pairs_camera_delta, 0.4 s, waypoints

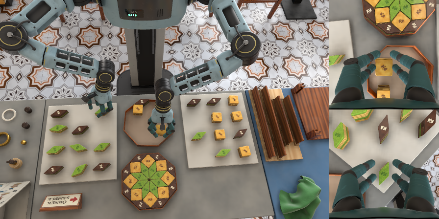R -286 -2 1052, -32 62 71, -72 -65 25, 36, tips 19 -26 131, 19 26 131, -19 26 131, -19 -26 131. L -14 94 1014, -5 73 68, -100 -4 -4, 19, tips 19 19 129, 19 -15 128, -19 -27 131, -19 27 131. Base. Camera 1808, 6 -41 -91

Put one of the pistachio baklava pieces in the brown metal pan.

R: position x=-1 y=+8 z=+18 rotation rx=-0.2 ry=+0.1 rz=+0.5 grip=+3 thumb thumb_x=+0 thumb_y=+0 thumb_z=+0 index index_x=+0 index_y=+2 index_z=+0 middle middle_x=+0 middle_y=+1 middle_z=+0 ring ring_x=+0 ring_y=-1 ring_z=+0 | L: position x=-2 y=+11 z=+26 rotation rx=+0.1 ry=-0.3 rz=-0.7 grip=-1 thumb thumb_x=+0 thumb_y=+0 thumb_z=+0 index index_x=+0 index_y=+0 index_z=+0 middle middle_x=+0 middle_y=+12 middle_z=-3 ring ring_x=+0 ring_y=-12 ring_z=-3 | base forward=+0 left=+0 turn_left=+0.0
